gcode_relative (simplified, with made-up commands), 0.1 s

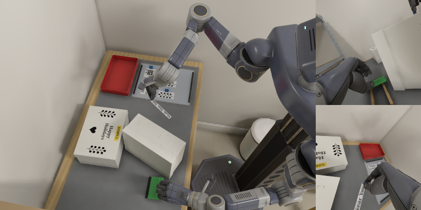R 469 -292 236, 1 19 -98, 35 -92 -18, 0, tips 15 39 125, 17 50 125, 6 45 64, -10 42 57, -22 41 52. L 485 75 82, 39 -46 -80, -77 31 -56, 20, tips 15 -29 125, 21 -64 126, 4 -65 125, -12 -65 122, -28 -67 109. Base. Camera 587 379 1209, -12 -53 -84, -98 21 1

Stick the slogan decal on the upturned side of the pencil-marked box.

T1 G91 G1 X17.4 Y14.6 Z3.5 A-0.3 B0.0 C3.4 S0.0
